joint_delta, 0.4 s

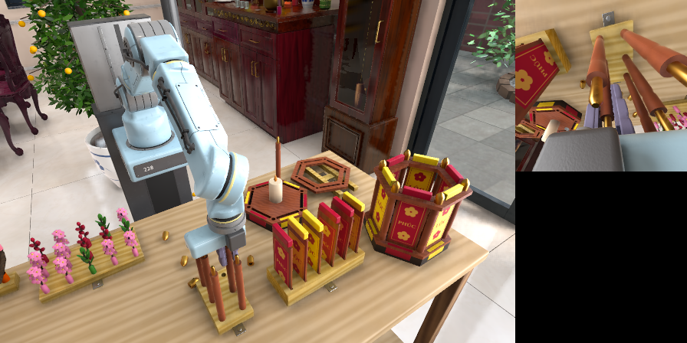R joints 0 56 0 67 -18 66 -18, 711 3 133, 0 0 -100, 0 -100 0, 13. Torso joints 524. Camera 1103 -141 615, -73 39 -57, 50 87 -4

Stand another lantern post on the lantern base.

R501493500497498512495487
